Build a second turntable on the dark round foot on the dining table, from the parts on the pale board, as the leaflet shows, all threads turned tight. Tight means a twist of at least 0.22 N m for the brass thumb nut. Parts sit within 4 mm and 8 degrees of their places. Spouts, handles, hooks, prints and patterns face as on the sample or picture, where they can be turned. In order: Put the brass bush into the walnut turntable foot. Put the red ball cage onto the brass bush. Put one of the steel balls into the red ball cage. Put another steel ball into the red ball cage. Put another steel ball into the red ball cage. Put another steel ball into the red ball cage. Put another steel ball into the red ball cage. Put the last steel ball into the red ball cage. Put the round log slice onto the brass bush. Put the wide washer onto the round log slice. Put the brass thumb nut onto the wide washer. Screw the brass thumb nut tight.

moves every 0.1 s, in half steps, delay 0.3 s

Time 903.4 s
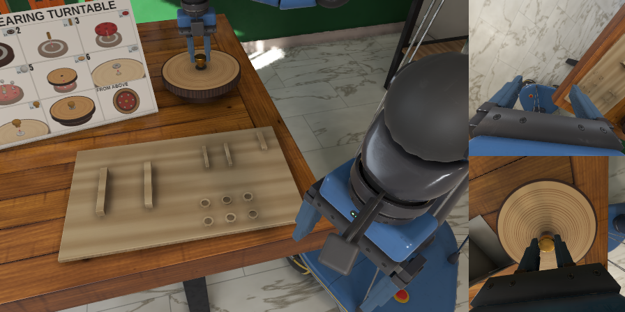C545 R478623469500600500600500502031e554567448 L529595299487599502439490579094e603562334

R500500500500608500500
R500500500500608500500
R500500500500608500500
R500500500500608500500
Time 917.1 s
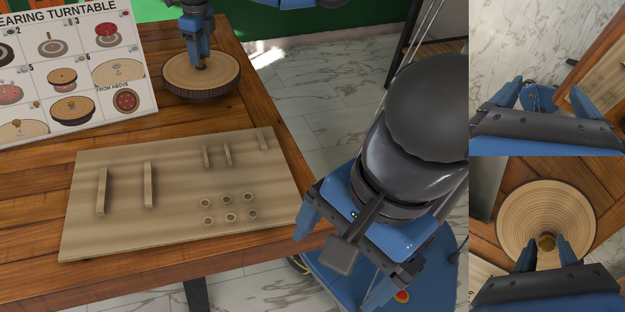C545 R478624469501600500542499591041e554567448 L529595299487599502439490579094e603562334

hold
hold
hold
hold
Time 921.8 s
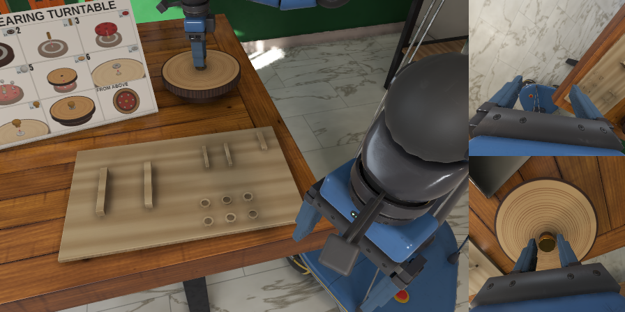C545 R477624469500600500500500600041e555567448 L529595299487599502439490579094e603562334

R501500499500390500500
R501500499500392500500
R500500500500392500500
R500500500500392500500
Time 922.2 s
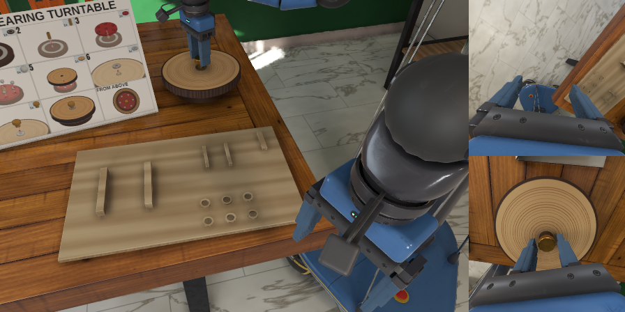C545 R477624469500600500426500567041e555567448 L529595299487599502439490579094e603562334

R500500500500392500500
R500500500500392500500
R500498500499392499500
R501498501499392499500
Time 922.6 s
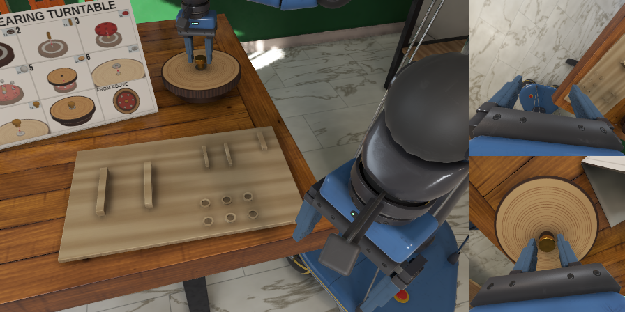C545 R478624469500600500400500500041e555567448 L529595299487599502439490579094e603562334

R501500501500392500500
R500500500500392500500
R500500500500392500500
R500500500500392500500
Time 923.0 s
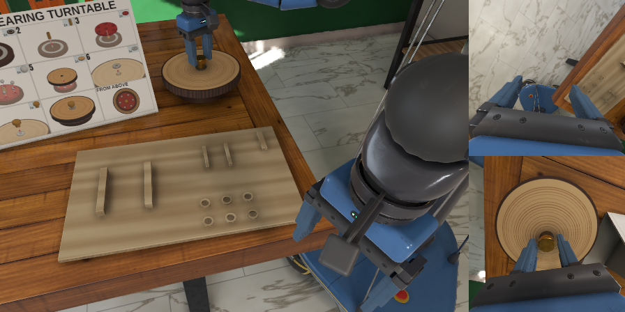C545 R478624469500600500432500426041e555567448 L529595299487599502439490579094e603562334

R500498500500392500500
R500498500500392500500
R500500500500392500500
R500500500500392500500
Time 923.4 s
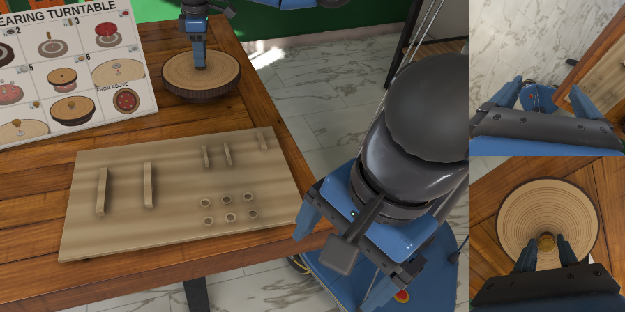C545 R478624469500600500509500400041e555567448 L529595299487599502439490579094e603562334

R500498500500392500500
R500498500500392500500
R500500500500392500500
R500500500500392500500
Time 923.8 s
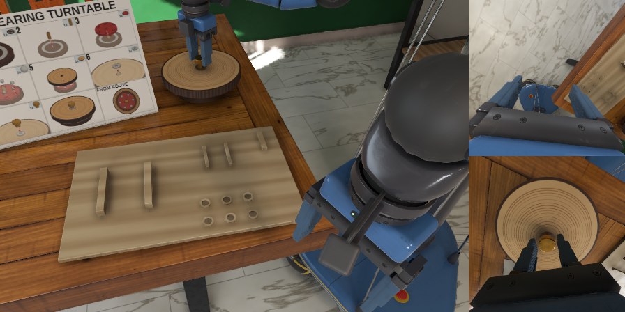C545 R477624469500600500580500440041e555567448 L529595299487599502439490579094e603562334

R501500501500390500500
R501500501500392500500
R500500500500396500500
R500498500500408500500
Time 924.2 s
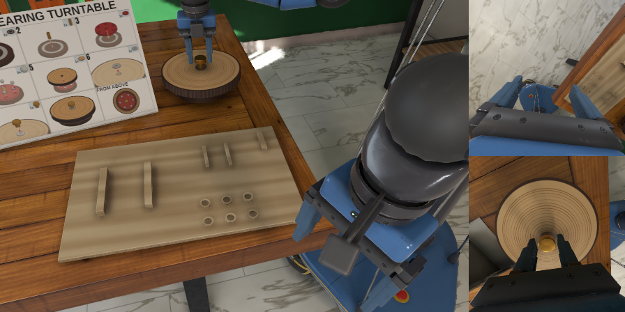C545 R477624469500600500598500518041e555567448 L529595299487599502439490579094e603562334

R500498500500426500500
R501500499500458500500
hold
hold
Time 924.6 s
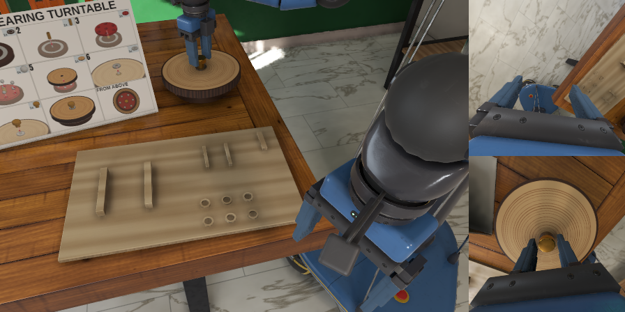C545 R477624469500600500557499582041e555567448 L529595299487599502439490579094e603562334

R500498500500500500460
hold
hold
hold
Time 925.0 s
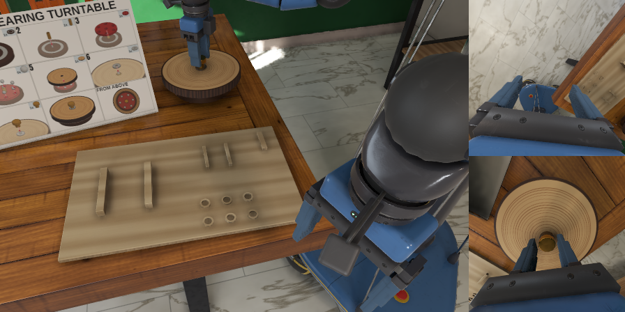C545 R478624469500600500540499591041e555567448 L529595299487599502439490579094e603562334

R500500500
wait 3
R500500500500522500500
R500500500500548500500
R500500500500576500500
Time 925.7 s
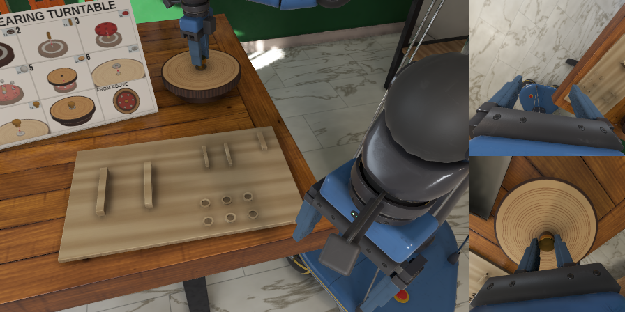C545 R478624469500600501540499592031e555567448 L529595299487599502439490579094e603562334

R500500500500598500500
R500500500500606500500
R500500500500608500500
R500500500500608500500
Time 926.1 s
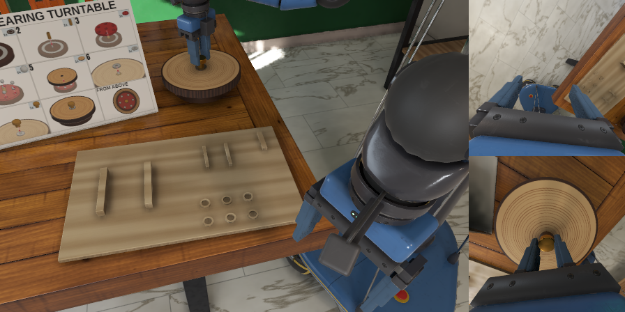C545 R478624469501600500569499572031e555567448 L529595299487599502439490579094e603562334

R500500500500608500500
R500500500501610501500
R500500500501608501500
R500500500500608500500
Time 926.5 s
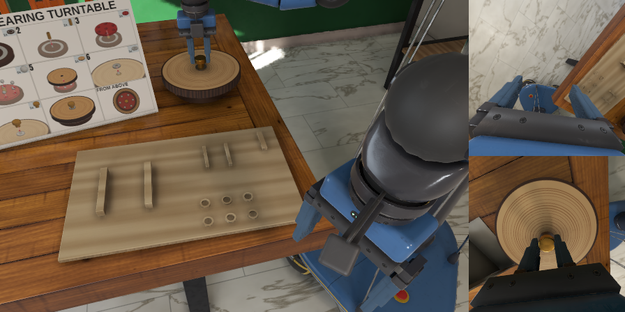C545 R478624469501600500600499498031e554567448 L529595299487599502439490579094e603562334

R501500501500608500500
R501500501500608500500
R500500500501608501500
R501500499501608501500
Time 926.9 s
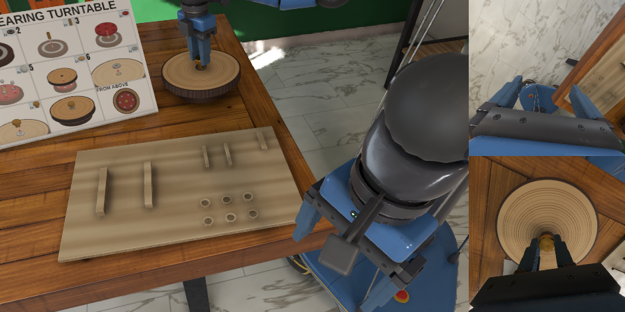C545 R477624469501600500566499425031e554567448 L529595299487599502439490579094e603562334

R501500499500610500500
R501500499500610500500
R501500499500608500500
R501500499500608500500
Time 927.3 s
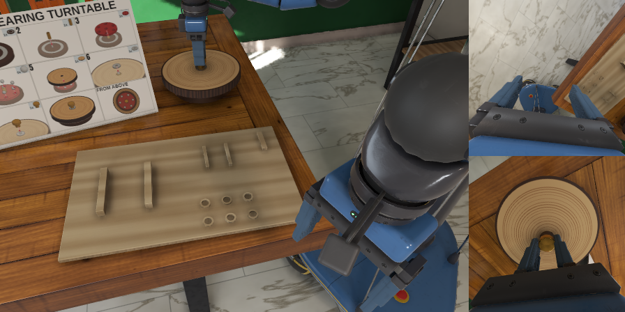C545 R477624469500600499489499401031e555567448 L529595299487599502439490579094e603562334

R501500499500608500500
R501500499500608500500
R501500499500604500500
R500500500500584500500
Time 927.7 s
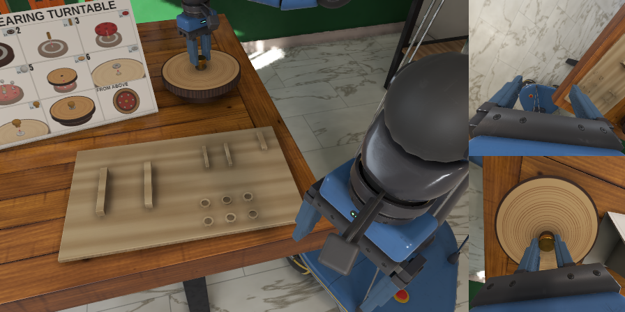C545 R477624469499600500419499442031e555567448 L529595299487599502439490579094e603562334

R500500500500560500510
R500500500500532500500
hold
hold
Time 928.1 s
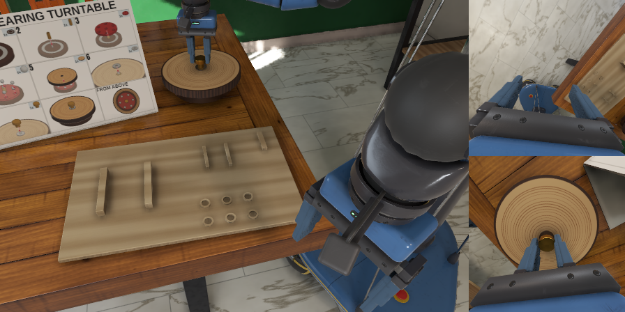C545 R478624469499600500401499513031e555567448 L529595299487599502439490579094e603562334

hold
hold
hold
hold
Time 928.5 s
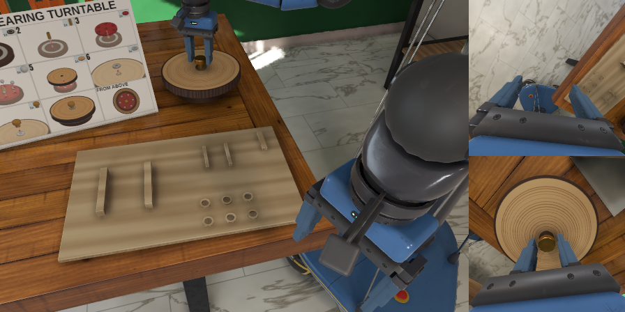C545 R478624469499600500404499527041e555567448 L529595299487599502439490579094e604562334

R500500500500488500500
R500500500500470500500
R500500500500438500500
R500498500500408500500
R501498499500396500500
R501500499500392500500
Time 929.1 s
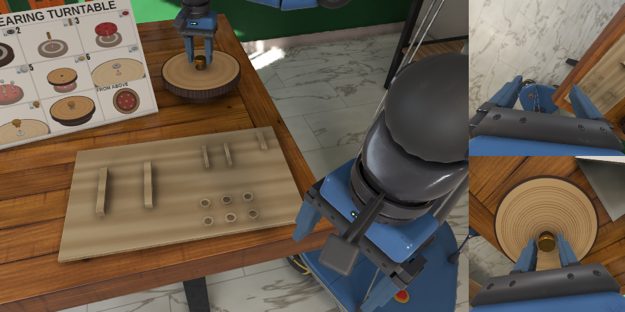C545 R477624469500600500401499516041e555567448 L529595299487599502439490579094e603562334

R500500500500392500500
R500500500500392500500
R501500501500390500500
R501500501501390499500
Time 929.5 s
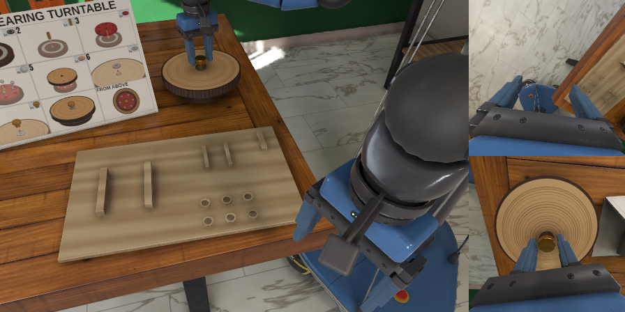C545 R478624468499600500417499444041e555567448 L529595299487599502439490579094e603562334

R500498500501392499500
R500498500500398500500
R500500500500426500500
R500500500500458500500
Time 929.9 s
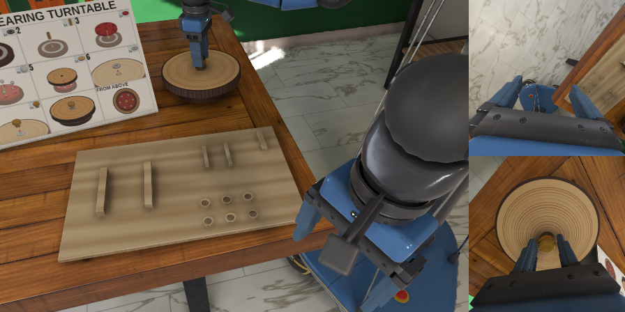C545 R478624469500600500487500401041e555567448 L529595299487599502439490579094e603562334

R500498500500482500500
hold
R500500500
R500500500500500500460
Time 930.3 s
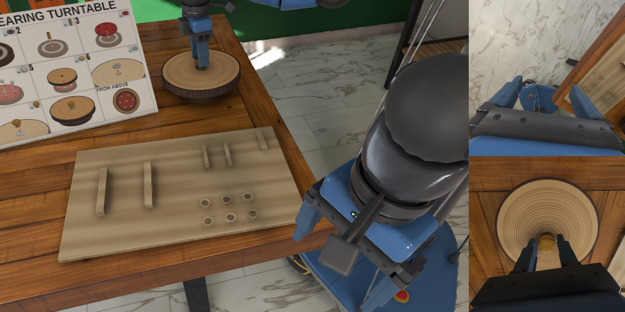C545 R478624469500600500542500409041e555567448 L529595299487599502439490579094e603562334

hold
hold
hold
hold
hold
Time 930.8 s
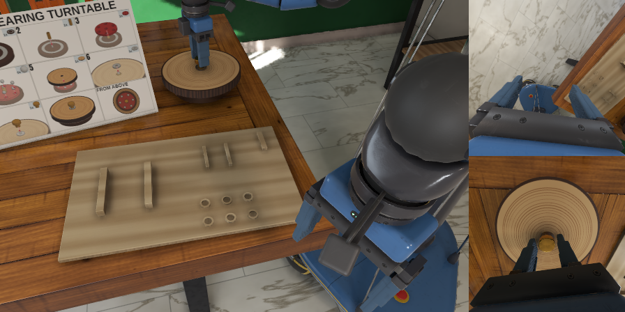C545 R478624469500600500545500410041e555567448 L529595299487599502439490579094e603562334

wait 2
R500500500500538500500
R500502500500576500500
R500504500500594500500
R500506500500604500500
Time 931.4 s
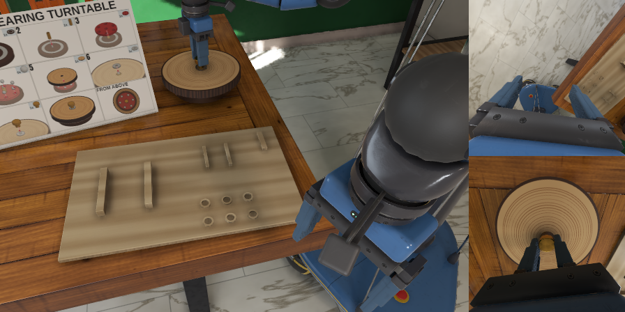C545 R477624469500600500541500409031e555567448 L529595299487599502439490579094e603562334

R500508500500608500500
R500508500500606500500
R500510500500594500500
R500512500500582500500
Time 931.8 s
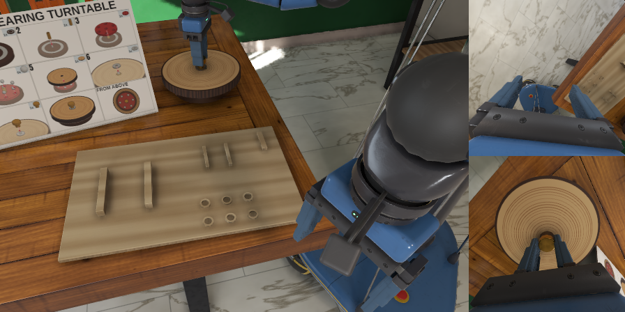C545 R477624469500600500468500405031e555567448 L529595299487599502439490579094e603562334

R500512500500570500500
R500512500500558500500
R500512500500546500500
R500512500500538500500
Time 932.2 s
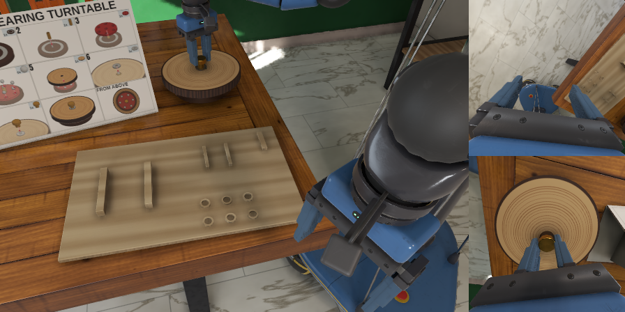C545 R478624469500600500415500447031e555567448 L529595299487599502439490579094e604562334

R500512500500532500500
R501512499500526500500
R501512499499516499500
hold
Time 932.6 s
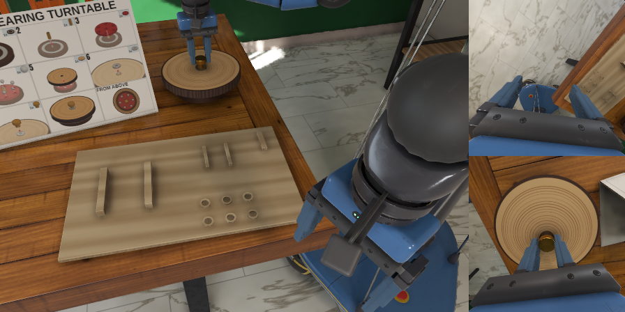C545 R477624469500600501402500478031e555567448 L529595299487599502439490579094e604562334

hold
R500510500500514500500
R500510500500522500500
R500510500500516500500
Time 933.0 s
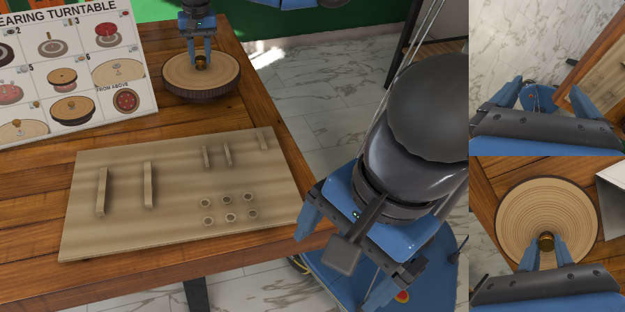C545 R478624469500600500401500486031e555567448 L529595299487599502439490579094e603562334

hold
hold
R501504499
R501500499500504500513
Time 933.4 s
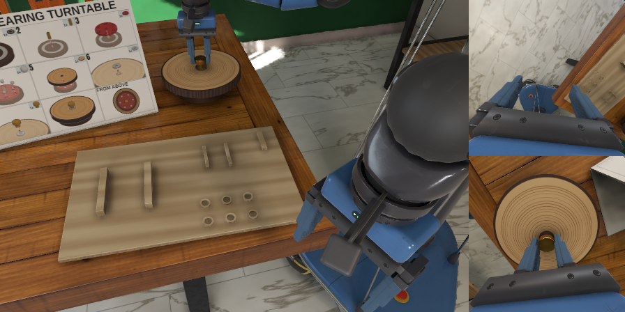C545 R478624469500600501400500496031e555567448 L529595299487599502439490579094e603562334

R501498499
hold
hold
hold
hold
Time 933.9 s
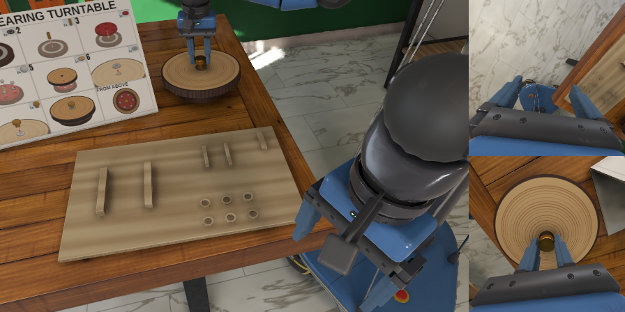C545 R478624469500600501400500497031e555567448 L529595299487599502439490579094e603562334

R500498500
R499484501
R500468500499500501500
R504448498500500508500
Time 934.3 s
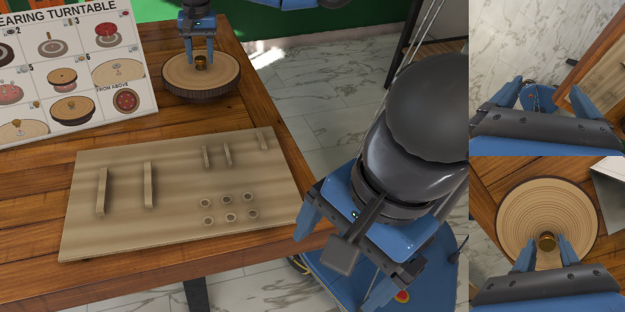C545 R478624469500600501400500498044e555567448 L529595299487599502439490579094e603562334

R511432497505500518500
R515426495508500527500
R517428497508500529500
R515438498508500529500
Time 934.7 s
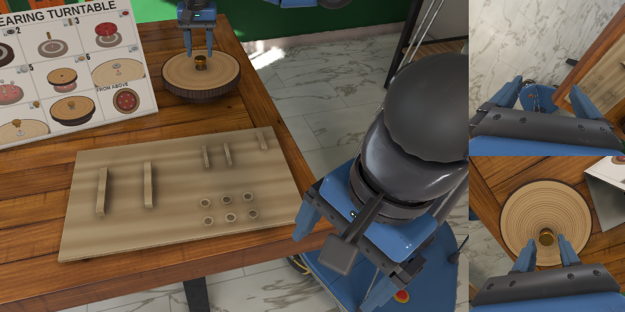C545 R478617469497600501400497498044e557568448 L529595299487599502439490579094e603562334

R511448497507500525500
R508464497503500517500
R504480498503500511500
R501492501
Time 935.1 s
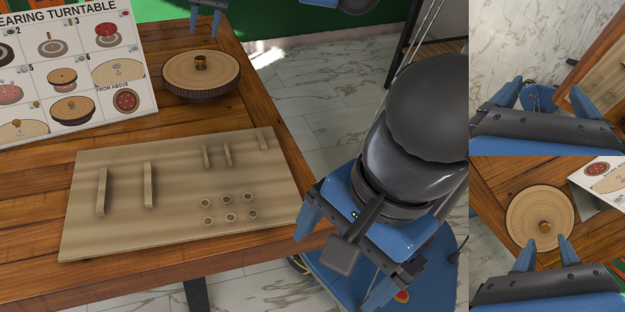C545 R481602468476597507403476497044e569570444 L529595299487599502439490579094e603562334

hold
R500500500
hold
hold
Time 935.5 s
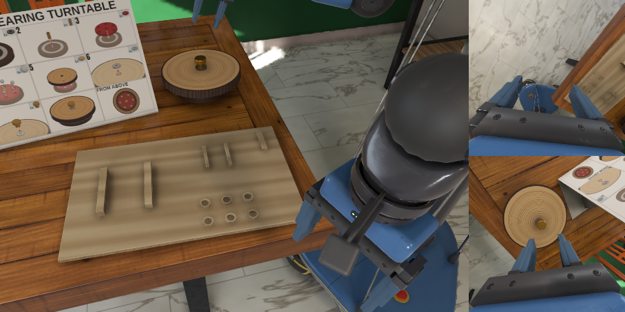C545 R482596467467594509406467496044e574570443 L529595299487599502439490579094e603562334

hold
hold
hold
hold
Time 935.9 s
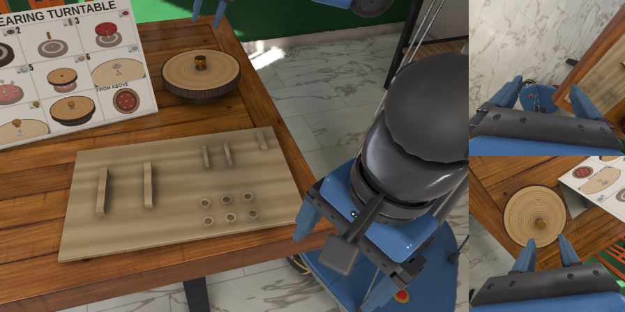C545 R482596467467594509406467496044e574570443 L529595299487599502439490579094e603562334

hold
hold
hold
hold
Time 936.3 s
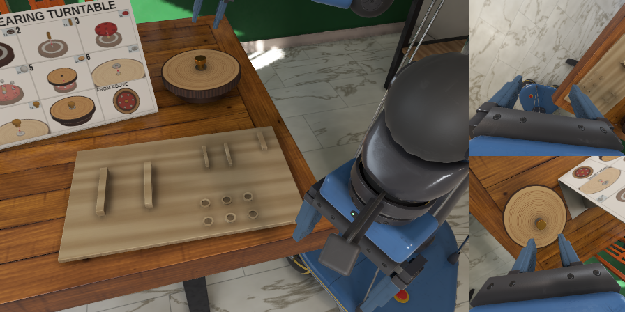C545 R482596467467594509406467496044e574570443 L529595299487599502439490579094e603562334

done
